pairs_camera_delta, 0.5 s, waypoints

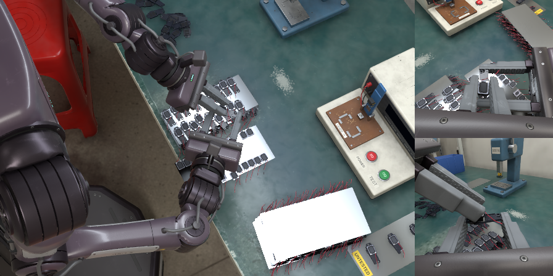R 38 -49 1460, 26 -80 55, 96 25 -10, 46. L 29 -67 1438, 71 47 53, -28 87 -40, 14. Camera 1437, 1 -41 -91

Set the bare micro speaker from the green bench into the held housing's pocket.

R: position x=+0 y=+0 z=+0 grip=-10 | L: position x=+0 y=+2 z=+4 grip=-2
